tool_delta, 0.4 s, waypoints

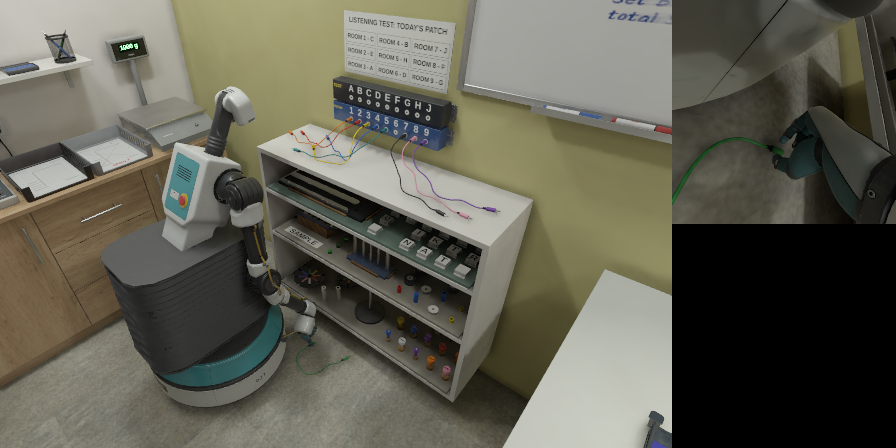R -160 1522 1219, 30 95 -4, -35 15 93, 10, tips 15 30 124, 15 65 126, 7 43 74, -10 40 66, -21 39 60. Base. Camera 1549, -2 58 81, 100 3 0

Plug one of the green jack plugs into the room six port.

R502501508500500500501t501500500i500501501m500500499r500499499l499500499 B500500500
